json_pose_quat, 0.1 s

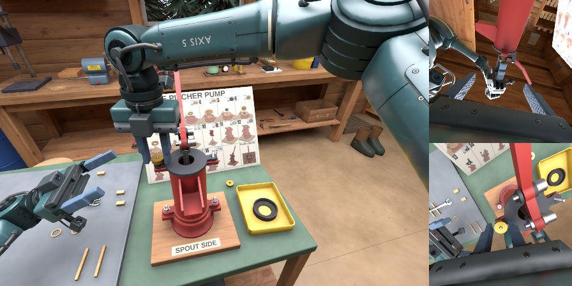R 458 37 248, -1 -1 -100, -23 -97 1, 33. L 458 149 226, 0 -91 41, 100 0 0, 104. Base. Head -11 34. Camera 116 -18 507, 81 -16 -57, -20 -98 0
{"right": {"position": [0.458, 0.037, 0.248], "rotation": [0.004, 0.993, -0.114, -0.002], "gripper": 0.033}, "left": {"position": [0.458, 0.149, 0.226], "rotation": [0.592, 0.387, 0.384, -0.593], "gripper": 0.104}, "base": [0.000, 0.000, 0.000], "head": [-0.199, 0.601]}

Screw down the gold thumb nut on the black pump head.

{"right": {"rotation": [0.003, 0.991, 0.134, -0.001]}, "head": [-0.198, 0.601]}
